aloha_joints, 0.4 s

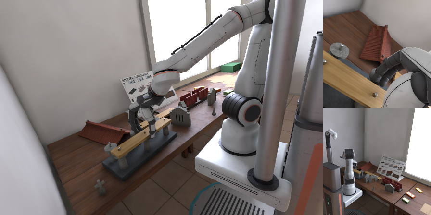R joints -55 -20 138 -60 54 68, 373 268 912, 4 1 -100, 100 0 4, 64, tips 21 23 177, 34 108 178, 9 108 178, -14 59 84, -31 57 76. Torso joints 387. Base. Camera -101 631 1255, 64 -67 -38, -75 -65 -13
[-0.963, -0.353, 2.405, -1.040, 0.951, 1.188, 0.47, 0.021, 0.023, 0.177, 0.034, 0.108, 0.178, 0.009, 0.108, 0.178, -0.014, 0.059, 0.084, -0.031, 0.057, 0.076, 0.387, 0.000, 0.000, 0.000]

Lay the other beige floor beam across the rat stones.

[-0.950, -0.386, 2.370, -1.010, 1.000, 1.098, 0.47, 0.021, 0.023, 0.177, 0.034, 0.109, 0.178, 0.009, 0.109, 0.178, -0.014, 0.058, 0.091, -0.031, 0.056, 0.082, 0.387, 0.000, 0.000, 0.000]
